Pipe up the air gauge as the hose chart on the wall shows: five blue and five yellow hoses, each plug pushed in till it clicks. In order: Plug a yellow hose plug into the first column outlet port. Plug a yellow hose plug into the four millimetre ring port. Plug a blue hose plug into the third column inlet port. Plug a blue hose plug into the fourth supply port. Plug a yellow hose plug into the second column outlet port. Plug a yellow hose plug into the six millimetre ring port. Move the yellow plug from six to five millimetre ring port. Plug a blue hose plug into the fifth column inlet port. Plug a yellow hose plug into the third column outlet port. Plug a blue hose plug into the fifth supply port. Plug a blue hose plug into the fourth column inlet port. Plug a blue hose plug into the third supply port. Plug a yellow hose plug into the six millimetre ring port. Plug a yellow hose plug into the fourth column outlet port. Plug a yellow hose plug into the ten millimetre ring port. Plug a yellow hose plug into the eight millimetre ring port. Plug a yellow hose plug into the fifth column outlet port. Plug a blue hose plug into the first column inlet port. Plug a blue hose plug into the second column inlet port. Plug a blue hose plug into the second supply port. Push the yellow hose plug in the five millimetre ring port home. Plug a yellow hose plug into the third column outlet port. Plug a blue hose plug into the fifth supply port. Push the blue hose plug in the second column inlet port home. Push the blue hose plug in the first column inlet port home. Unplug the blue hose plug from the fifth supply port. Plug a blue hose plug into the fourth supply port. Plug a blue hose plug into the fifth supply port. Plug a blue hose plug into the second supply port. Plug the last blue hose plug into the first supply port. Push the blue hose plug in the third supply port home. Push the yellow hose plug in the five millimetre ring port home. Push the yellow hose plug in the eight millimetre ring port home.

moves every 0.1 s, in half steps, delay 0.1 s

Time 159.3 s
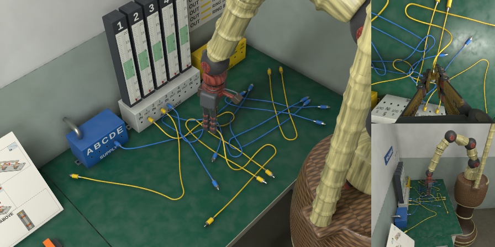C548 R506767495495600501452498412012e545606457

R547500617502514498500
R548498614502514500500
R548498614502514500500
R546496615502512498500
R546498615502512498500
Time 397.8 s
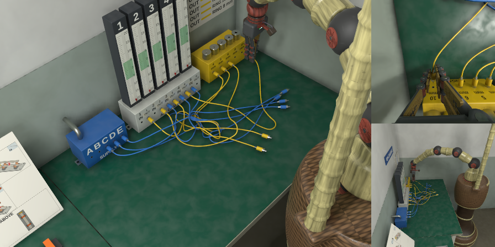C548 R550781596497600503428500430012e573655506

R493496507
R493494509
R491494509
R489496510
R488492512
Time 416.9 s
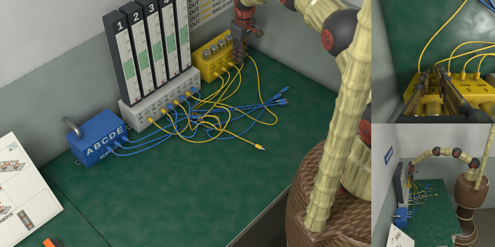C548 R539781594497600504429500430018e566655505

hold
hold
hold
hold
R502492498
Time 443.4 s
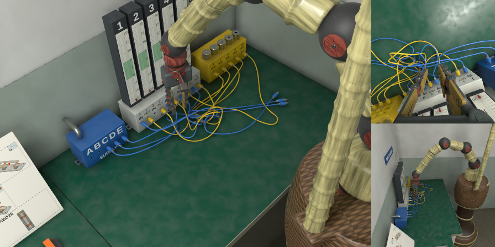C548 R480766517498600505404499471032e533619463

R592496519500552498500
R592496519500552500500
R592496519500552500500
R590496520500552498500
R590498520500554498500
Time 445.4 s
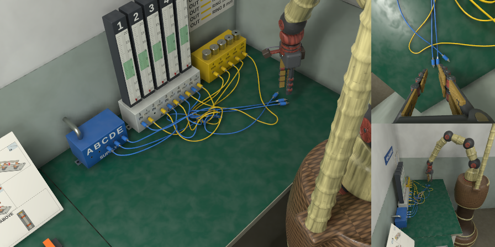C548 R576772537505600500490500599032e582614482

R500506498
hold
hold
hold
hold
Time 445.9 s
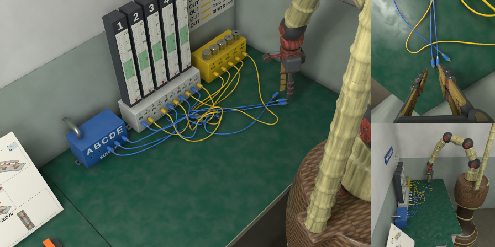C548 R576776537506600501490500599032e582617483

R485506494499498508490
R470516486497498519500
R461526481496500527500
R459530484496500531500
R466534487498498527500e511538521
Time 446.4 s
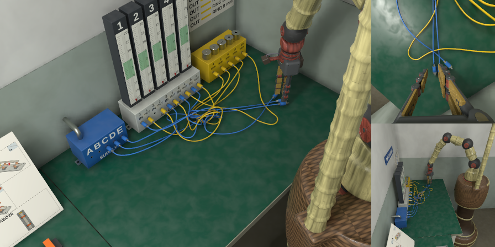C548 R570779535494600499489501599028e583619485

R475536491501498518500e507538523
R485534492499500510500
R495526497
R500514502
R501502506
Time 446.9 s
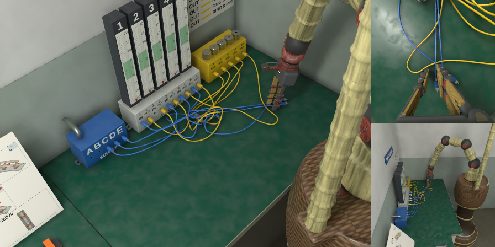C548 R564789534481598497488500599022e584627489

R503496508
R507496507500498502500
R513498504500496502500
R519498503500496500500
R520498501501496494500
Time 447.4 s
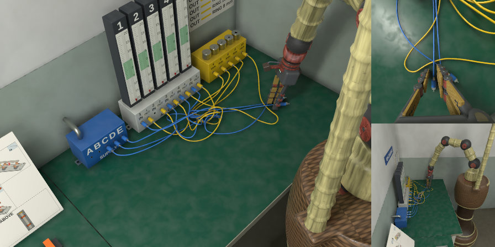C548 R566789536480598497487500599022e586628490

R518498501502498488500
R514500500503498481500
R512500500505500479500
R510500499505500477500
R508500499503500479500
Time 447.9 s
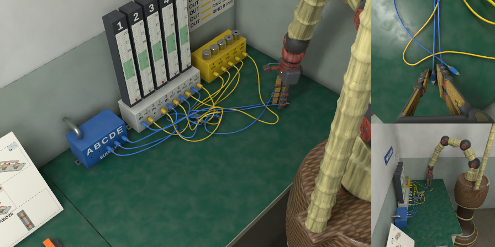C548 R571790537492600499485500599022e583627491

R502498498502500486500
R498498498
hold
R500498498
hold
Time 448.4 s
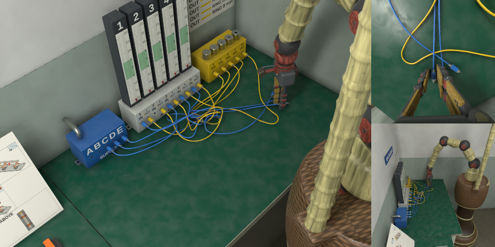C548 R571791537502600500485500599022e579627491

hold
hold
hold
hold
hold
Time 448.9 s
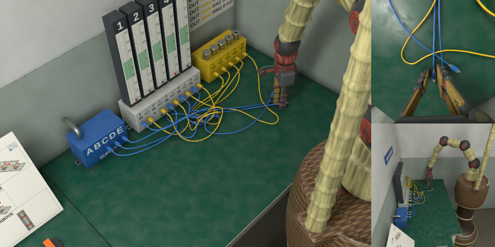C548 R571791537502600500485500599022e579627491

hold
hold
hold
hold
hold
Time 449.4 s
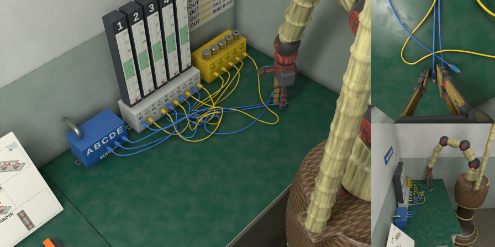C548 R571791537502600500485500599022e579627491

R500498500502502498500
R498498502501506496478
R498498502501504496500
R500498500
hold
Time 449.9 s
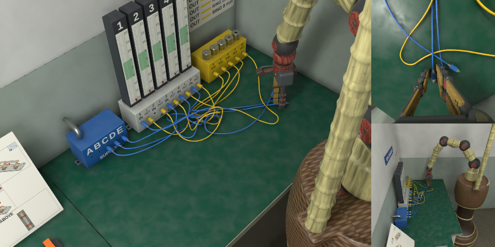C548 R571791537505600501487500599022e577627491

hold
hold
hold
hold
hold
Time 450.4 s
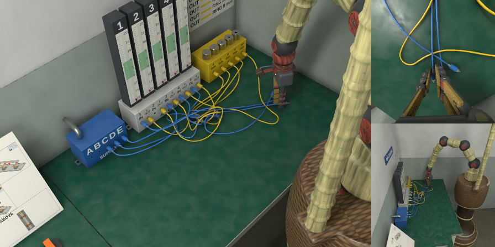C548 R571791537505600501487500599012e577627491

hold
R495472497
R489444493500498500500
R475418493500488500500
R462412489498478498500
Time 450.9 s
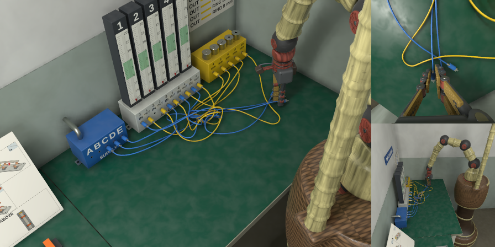C548 R570785537505600501487499599012e577623488

R443422486498466498500
R425440480500456498500
R412464478500452498500
R410482476500450498500
R410492476500448500500
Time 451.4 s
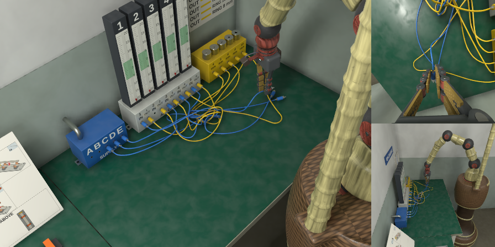C548 R553768533506600503455500589012e568610477

R414494478500446500500
R416496477500444500500
R416496477500444502500
R416496477502444502500
R418498477502444502500
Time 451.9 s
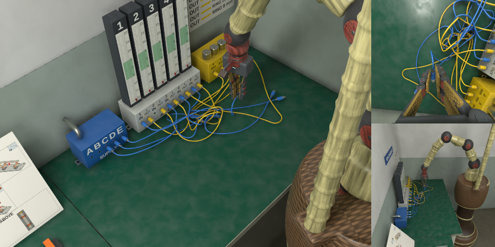C548 R529767527505600506417501556012e555611472

R418498477502444500500
R418496477500444500500
R418496477500444502500
R416496477502444502500
R416496477502444502500
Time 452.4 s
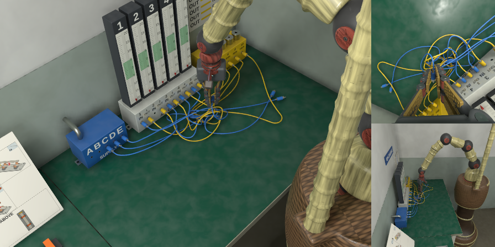C548 R505768521501600509400501506012e543613467

R414496478502446502500
R414498476500448502500
R410498478500450502500
R410510480500452502500
R411522486503454504500
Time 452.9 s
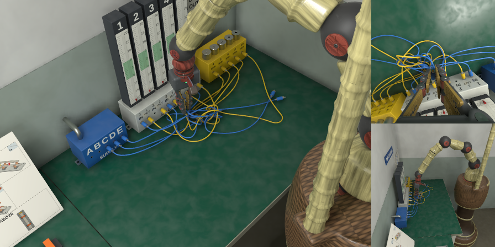C548 R481768516496599510410501456012e532618462

R427540496501462504500
R448552505500472502500
R471550512501486504500
R486536512
R497516505
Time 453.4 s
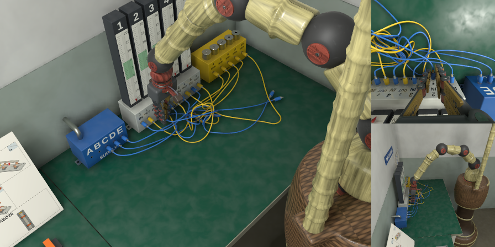C548 R463780516493599508428500431012e522632464

R502502500
hold
hold
hold
hold
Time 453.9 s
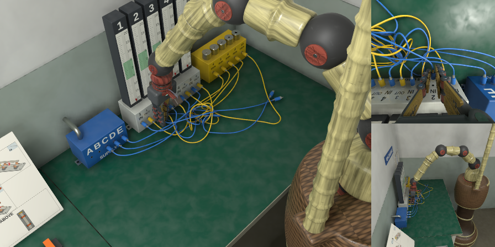C548 R462782516492599509427500431012e521634465

R504496499
hold
R504496499
hold
hold
hold
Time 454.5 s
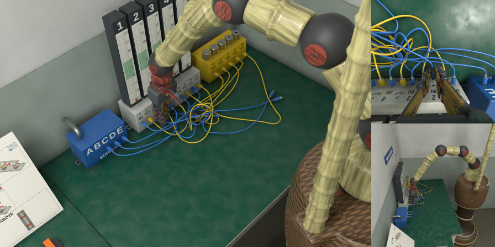C548 R462782517492599508427500431012e522634465

hold
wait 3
R499494504500498500500
R495492509500496500500
R491492511
R491496509
